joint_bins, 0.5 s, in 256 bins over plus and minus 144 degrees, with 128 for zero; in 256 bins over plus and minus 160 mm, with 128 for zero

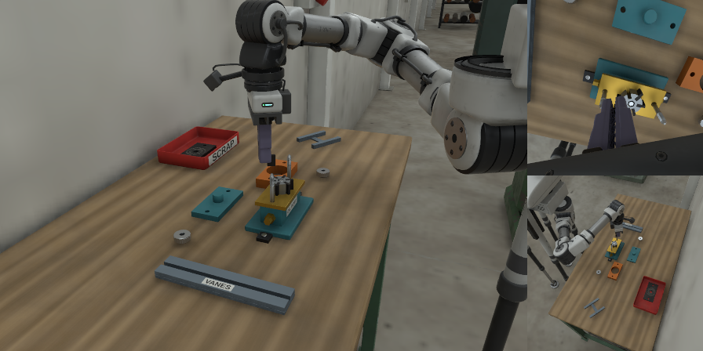R joints 62 101 -69 127 -68 99 -140, 590 24 1022, 0 1 -100, 48 -88 -1, 4. Torso joints 611. Base. Camera 321 667 1316, 35 -83 -43, -92 -38 -2

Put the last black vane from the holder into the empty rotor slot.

129 125 125 129 124 127 125 0 129 128 128 128
